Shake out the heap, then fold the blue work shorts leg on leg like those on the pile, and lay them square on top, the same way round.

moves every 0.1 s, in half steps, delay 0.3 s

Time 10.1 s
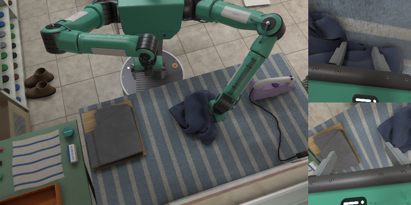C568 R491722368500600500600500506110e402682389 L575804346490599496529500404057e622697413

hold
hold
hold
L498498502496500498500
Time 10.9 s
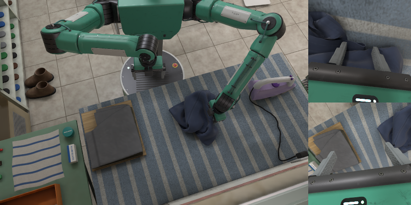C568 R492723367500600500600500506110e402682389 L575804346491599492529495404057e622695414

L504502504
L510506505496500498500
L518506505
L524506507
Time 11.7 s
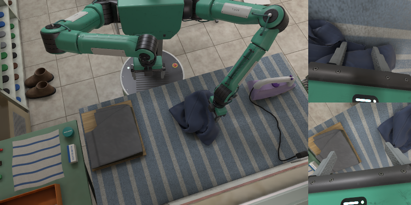C568 R491723367500600500600500506110e402682389 L579803347495597477528479406057e624690419

hold
hold
hold
L506506502504500498500
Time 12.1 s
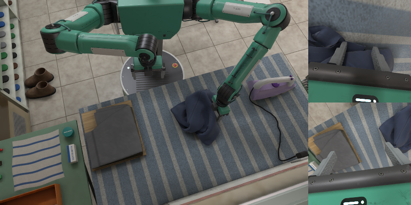C568 R491722367500600500600500506110e402682389 L582803348495597477529479406057e626691421

L508510502514494501500
L508510502522490505500
L506510502526490505500
L504506502522492505500
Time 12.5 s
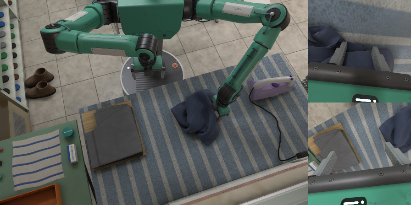C568 R491722367500600500600500506110e402682389 L583803348495598482531484406057e626692420

L502502504512496503500
L500502502504500500492
L500500502
hold
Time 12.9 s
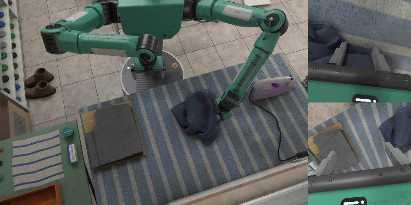C568 R492723367500600500600500506110e402682389 L584804348491599496537500407057e626696418

hold
L498502502500500500492
hold
L498500502498500498492
hold
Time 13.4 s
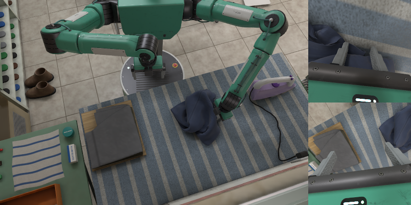C568 R492722367500600500600500506110e402682389 L584805348491600497536500407042e626697417

L498500500500500500490
hold
L500502500
hold
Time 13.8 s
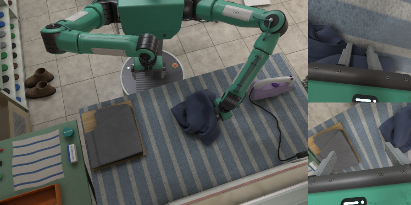C568 R492722367500600500600500506110e402682389 L583805348491600496536500407025e625696417

L498502502498500500490
L498502502498500500490
L500502500
hold
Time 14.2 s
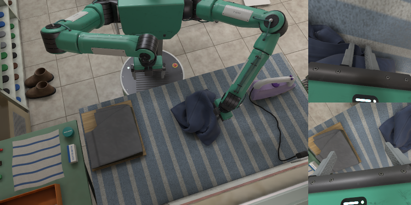C568 R491722367500600500600500506110e402682389 L583805348491600497536500407016e626697417

L500504500500498498494
hold
hold
L500502500
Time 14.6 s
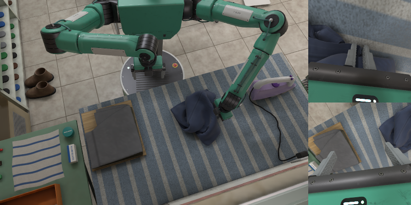C568 R491722367500600500600500506110e402682389 L583805348491600496537500407009e625697417

hold
L500502502498500500495
hold
hold
L498504502
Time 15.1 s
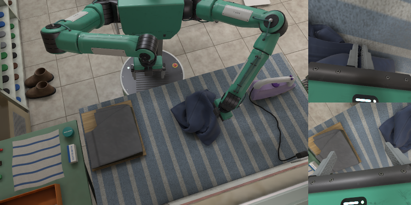C568 R491723367500600500600500506110e402682389 L584805348491600496537500407003e625696417

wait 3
L494482502
L490460503502496500500
L488442503502492500500
L486432505500490498500
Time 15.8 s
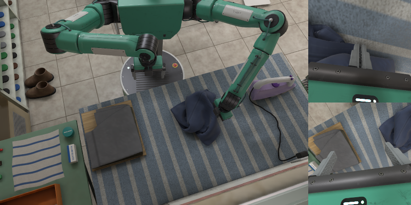C568 R492723367500600500600500506110e402682389 L583804348491600496537499407003e625696418

L484424505500490498500
L484422505502486500500
L486420505500478502500
L488420505498472502500
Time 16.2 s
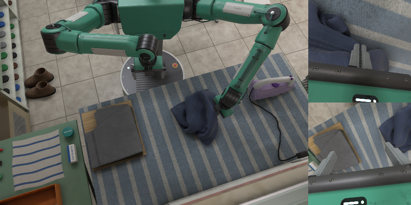C568 R492722367500600500600500506110e402682389 L580788349492600496544500410003e625689421

L488418507498468502500
L488420507498466502500e503480524
L488422507498466502500e505484524
L490420507498468502500e499478524
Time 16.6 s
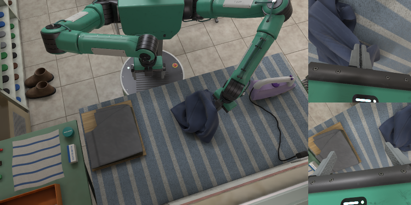C568 R492722367500600500600500506110e402682389 L578773350492599494560500420003e624681428

L490418507498468502500e501484520
L488420507498466502500e501488518
L490420507498466502500e493478518
L490420507498468502500
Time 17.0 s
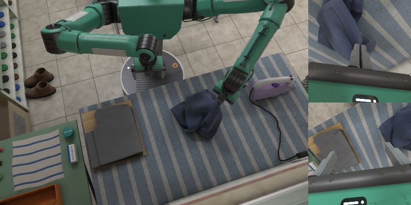C568 R492722367500600500600500506110e402682389 L576756351493599490578500438003e625677434

L488418507496468502500e485472515
L488420507496468502500e493486510
L490424507498466502500e492486508
L492430506498468502500e492488504
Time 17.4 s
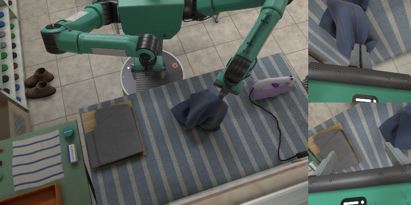C568 R492722367500600500600500506110e402682389 L574739352494599486591500459003e624671439

L490438505498474500500e496496500
L492448506498482500500
L496470506498490500500
hold
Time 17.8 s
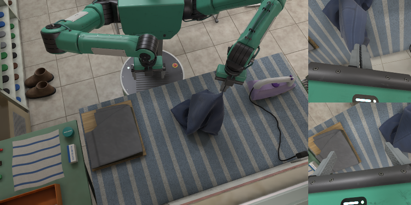C568 R492723367500600500600500506110e402682389 L572723353497599484599500483003e623669441

L498498502500500500500
hold
hold
hold
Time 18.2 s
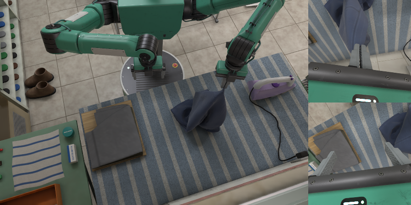C568 R492722367500600500600500506110e402682389 L572721353497599483599500485003e622668442

hold
hold
hold
hold
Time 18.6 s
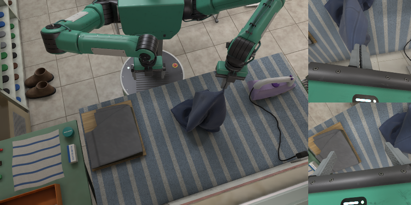C568 R492723367500600500600500506110e402682389 L572721353497599483599500485003e622668442

hold
hold
hold
hold
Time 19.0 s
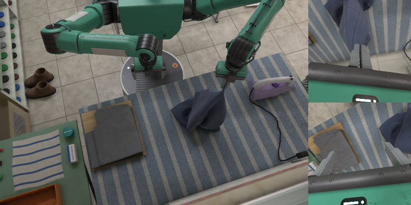C568 R492723367500600500600500506110e402682389 L572721353497599483599500485003e622668442

hold
hold
hold
hold
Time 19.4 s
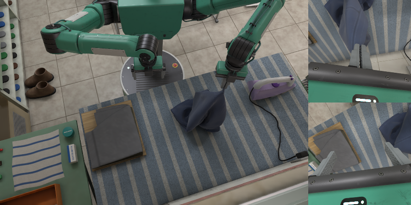C568 R492723367500600500600500506110e402682389 L572721353497599483599500485003e622668442

L498494502
Re500498496 L498490502e498494494
R498500502 L498484504e500488494
L498482504e500486496
Re498492494 L498480502e498482496
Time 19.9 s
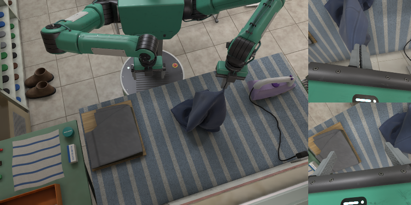C568 R492722367500600500600500506110e402682389 L572720353497599483599500485003e622667442

Re498490494 L498476502e496478496
Re498488494 L498472502e498474496
R498500504e498486492 L498468502e498472496
Re496484492 L498464502e498468496
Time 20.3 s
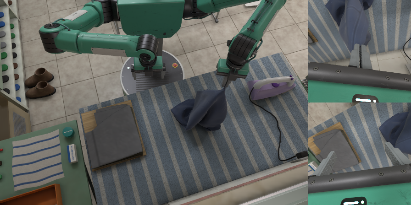C568 R492723367500600500600500506110e401680388 L572716353497599483599500485003e622663442

Re496484492 L498464504e498466496
Re499482490 L498460504e498464496
Re499480490 L498458502e498462494
Re499478490 L498454502e498458494
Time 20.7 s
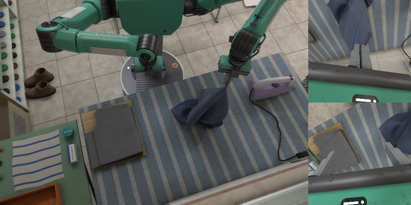C568 R492723367500600500600500506110e400676387 L572709353497599483599500485003e622656442

Re499478490 L498456502e498458496
Re499480490 L498454504e498458496
Re499480490 L498452504e496458496
Re501480490 L498450502e496458496
